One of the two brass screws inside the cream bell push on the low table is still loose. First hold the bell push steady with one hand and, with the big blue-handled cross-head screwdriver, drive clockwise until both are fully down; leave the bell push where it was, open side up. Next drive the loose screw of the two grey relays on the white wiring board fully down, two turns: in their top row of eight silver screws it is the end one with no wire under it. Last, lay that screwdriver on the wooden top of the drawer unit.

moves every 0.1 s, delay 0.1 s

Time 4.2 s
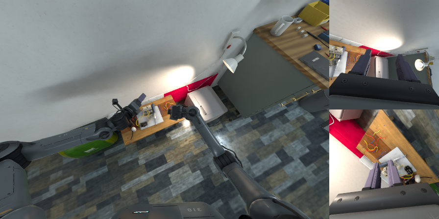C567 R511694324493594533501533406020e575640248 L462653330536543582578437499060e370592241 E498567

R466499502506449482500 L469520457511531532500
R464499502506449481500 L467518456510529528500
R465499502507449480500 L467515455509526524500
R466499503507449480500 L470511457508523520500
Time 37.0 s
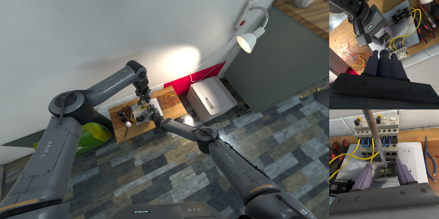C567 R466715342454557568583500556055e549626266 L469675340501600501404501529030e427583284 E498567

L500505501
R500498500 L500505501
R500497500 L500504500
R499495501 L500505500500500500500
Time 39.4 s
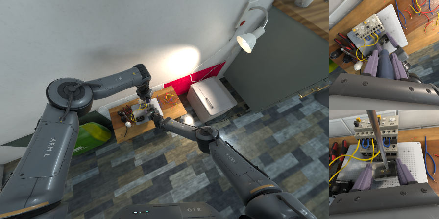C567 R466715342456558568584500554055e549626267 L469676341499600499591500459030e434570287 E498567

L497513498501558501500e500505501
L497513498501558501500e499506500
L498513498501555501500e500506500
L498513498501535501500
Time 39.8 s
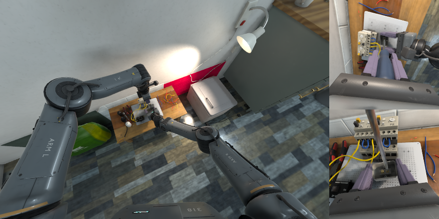C567 R466715342456558568584500554055e549626267 L469676341500600500531500405030e433569287 E498567

L498513498501514502500
hold
hold
R500496499 L497507497
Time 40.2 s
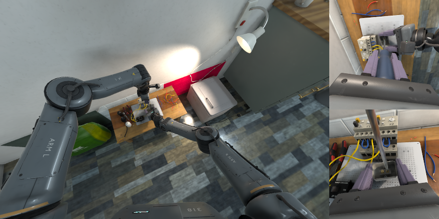C567 R466715342456558568584500554055e549626267 L469676341500600500512500401030e434569287 E498567

R500498499 L497502497
R501501498 L498498498
R502504498 L499493499
R503506498 L500489499
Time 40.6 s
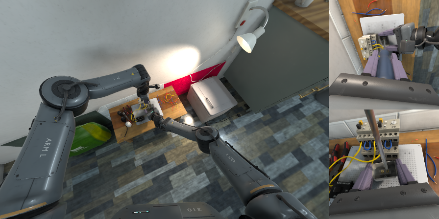C567 R466714343454557569583500555055e549626267 L468675341499600501510501401030e432568287 E498567

L500486500
R501504498 L499488500
R500503499 L499492501
L500496500
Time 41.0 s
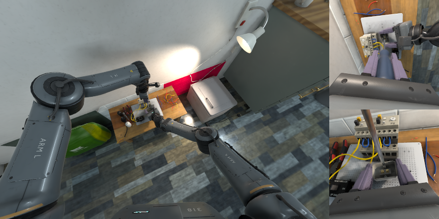C567 R466716342454557568583500556055e549626266 L468670341499600501510501400030e431564287 E498567

hold
hold
hold
R500500500500500500510 L500497500500494499500
R500500500500500500509 L500493500500485499500
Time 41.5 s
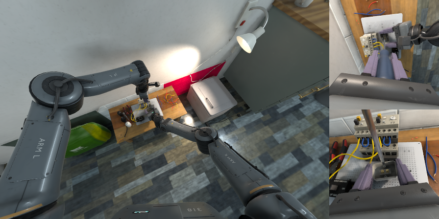C567 R466716342454557568583500556055e549626266 L468669341499600501510501400030e431564287 E498567

L499486499500468500500
L499481499501453500500
L499478499501446499500
L498479499500444499500
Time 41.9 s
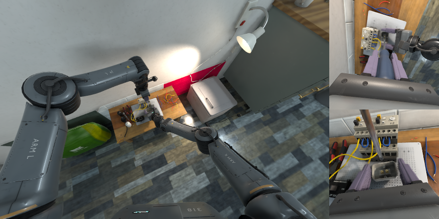C567 R466716342454557568583500556063e549626266 L468664340499600501553502415030e428564286 E498567

L498484503500443499500e497495500
R500501499 L499489507500443499500e505496500
L500491510500443499500e508497501
R501500499 L500494510500443499500e509500501
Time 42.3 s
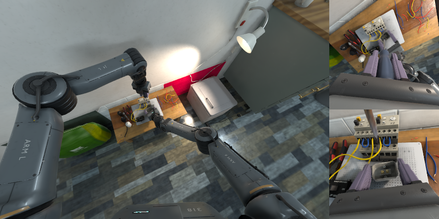C567 R466716342454557568583500556063e549626266 L468656342500600501599501485030e426563286 E498567

R500497498 L499494511501443499500e509499500
R500494498 L499496511501443499500e509498501
R501486496 L500497511501443499500e512500502
R504477494e528490513 L500500512500443499500e513505502
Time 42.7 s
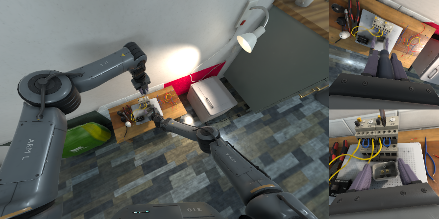C567 R466714342454557568583500556063e551626267 L467654347500600502576499565030e430562286 E498567

R510468487e546491519 L500503511500443499500e514506501
R516462481 L501502511500443499500e514507501
R513467484 L502499512501443499500e516504500
R507481490 L499503510500443499500e516507502
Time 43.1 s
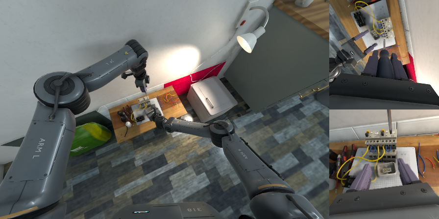C567 R470701336454557568583500556064e566620273 L467654352500600502499498600030e436564287 E498567

R500491495 L498503507500443499500e513507500
L498505504500443499500e509508500
L500505503501444498500e503506501
L501505502501448498500e501505501
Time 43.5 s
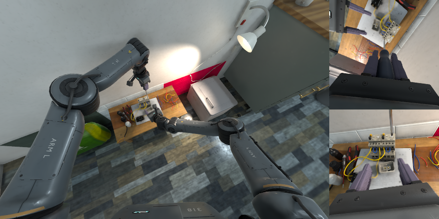C567 R472695333454557568583500556064e572618274 L467655355500600502423498564030e442567287 E498567

L500505501500462499500e502504500
L500503500500478500500e501501500
L500499500500490500500
hold
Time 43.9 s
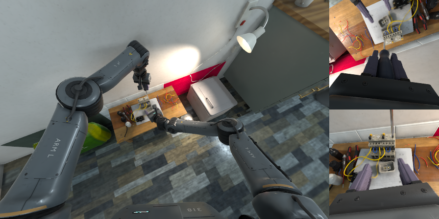C567 R472696333454557568583500556064e572618274 L467658356500600503401499511030e442569287 E498567

R500500501
hold
L500501500
L501504499
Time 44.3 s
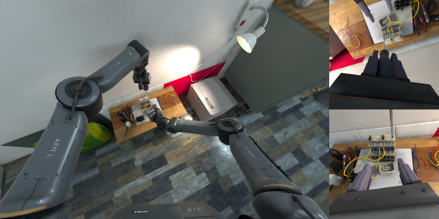C567 R472696333454557568583500556064e572618274 L467657356500600503400500509030e442569287 E498567

L501507498
L500509499
L499510500
L500511500
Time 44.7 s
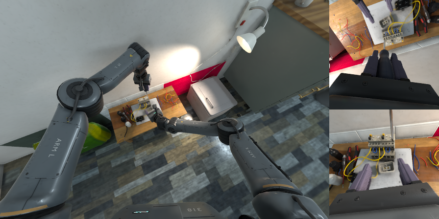C567 R472696333454557568583500556064e572618274 L467660355500600503400500509030e442571287 E498567

L500510500500501500500
L500508500500506500500
L500505501500514500500
L500506500500530500500
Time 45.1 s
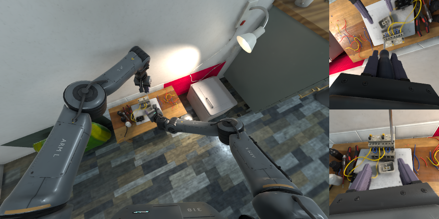C567 R472696333454557568583500556064e572618274 L467664355500600502401500512030e444573287 E498567

L501506499501546501500
L501506499501553501500e498490502
L501506499500555501500e501492500
L501506499500555501500e502500500
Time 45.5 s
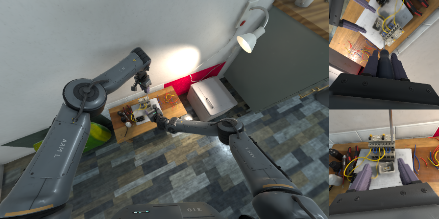C567 R472697333454557568583500556064e571619274 L467665355501600501432500574030e445570287 E498567

L501506498500555501500e503503501
L501506498500555501500e503503501
L501506498499555501500e505504501
L500506498499555501500e502504500
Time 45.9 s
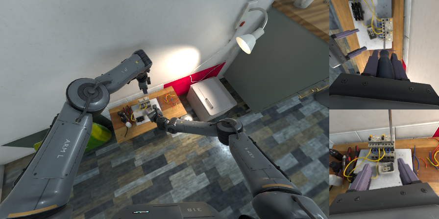C567 R472697334454557568583500556064e571619274 L467665355499600501498499600030e446570287 E498567

L500506497499555501500e501503500
L500506497499554501500e501502500
L500506497499554501500e501503501
L499506497499555501500e500503501
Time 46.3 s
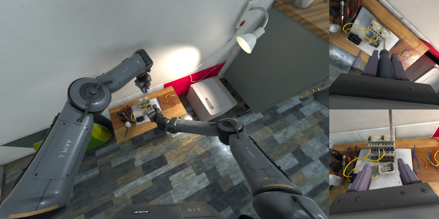C567 R472696334454557568583500556064e572618274 L467664355498600501571501570030e447570287 E498567

L499506497499555501500e500503501
Re501502500 L499506497498555502500e501503500
L499506498499555502500e499503501
L498506497499555502500e497503501
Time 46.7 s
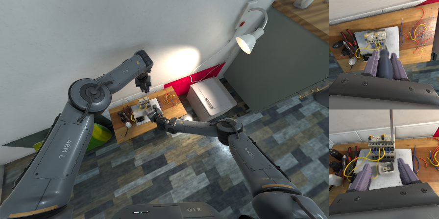C567 R472697334454557568583500556064e571619274 L467665355498600501600502495030e447570287 E498567

L498506497499554502500e497501500
L498506498499554502500e498501500
L498506498499555502500e498503499
L498506498500555502500e497502501
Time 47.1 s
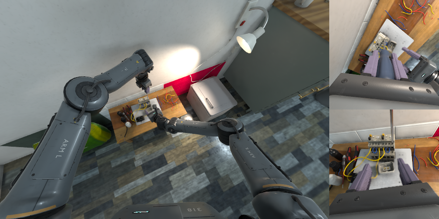C567 R472696334454557568583500556064e572619274 L467664355498600502565503424030e445569287 E498567

Re500500500 L498506498500555502500e497502500
L498506499500555502500e497499501
Re502502501 L498506499500551502500e498495500
L498506499500532502500
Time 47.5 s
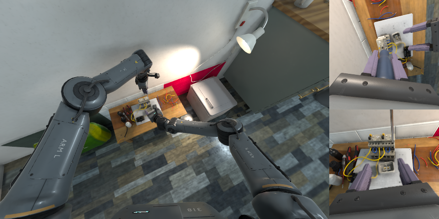C567 R472697333454557568583500556064e571619274 L467665355499600503488503401030e444569287 E498567

hold
L499506499
hold
L498505499
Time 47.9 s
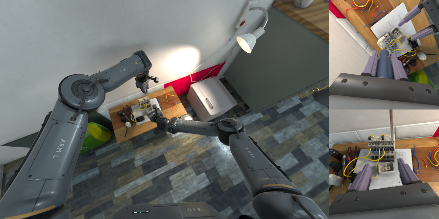C567 R472696334454557568583500556064e571619274 L467664355499600502461502408030e444566287 E498567

L498502499502500501500
L498499498502499500500
L498494498501493500500
L499490500500483500500
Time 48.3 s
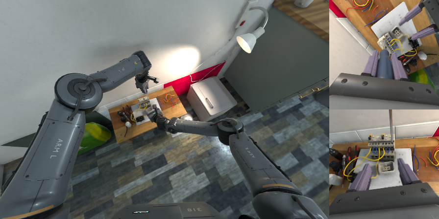C567 R472696333454557568583500556064e571619274 L467664355499600504462503408030e442565287 E498567

L500490501500465499500
L500493500500450499500
L500497499501443499500
L500499499501442499500
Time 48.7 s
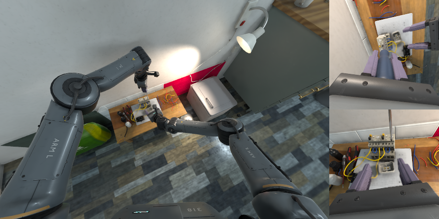C567 R472696334454557568583500556064e572619274 L467660355498600503521504402030e442567287 E498567

L499500499500442498500
L500500500500442498500
L500500500501442499500e504505500
L500500500501442499500e502498501
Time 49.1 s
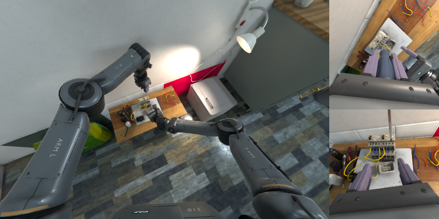C567 R472696333454557568583500556064e572619274 L467660355498600502584503445030e443571287 E498567

L500500500501442499500e503498501
L501500500500442499500e504500499
Re500500500 L501500500500442498500e501501500
L501499500501441498500
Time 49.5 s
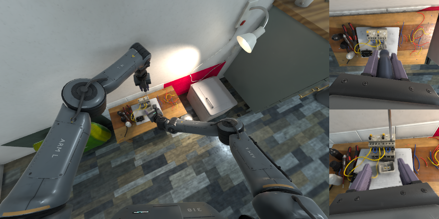C567 R472695333454557568583500556064e572618274 L467659355498600501595502530030e445570287 E498567

L499499500501441499500e498503500
L499502499500442499500
L501499500500443499500
L501500500500443499500e498502499
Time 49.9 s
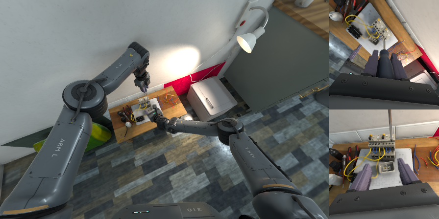C567 R472696333454557568583500556064e572618274 L467660355499600501537499593030e444573287 E498567

L501500500501444499500
L499499500501444498500
L499499500501443498500
L499501500500443498500
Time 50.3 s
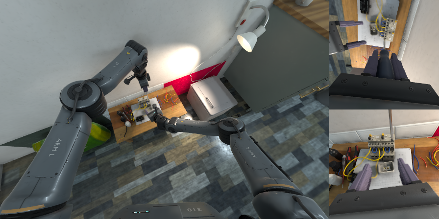C567 R472695334454557568583500556064e572618275 L467659355501600502454498589030e442573287 E498567

L501500500500442498500
L501500500500443499500
L500502501500461499500
L500504501
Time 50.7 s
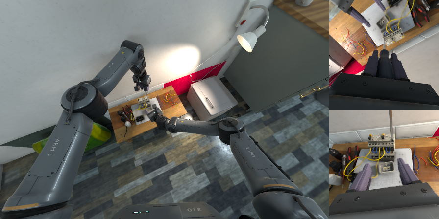C567 R472695333454557568583500556064e572618275 L467659355501600503401500515030e441577287 E498567

L500503500500497500500
L500501500
hold
hold
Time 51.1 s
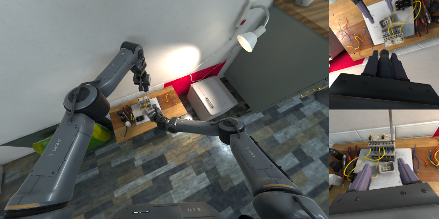C567 R472695333454557568583500556064e572618274 L467660355501600503400500508030e442577286 E498567

L500503501
L500506502
L500507501
L500506500501501500500
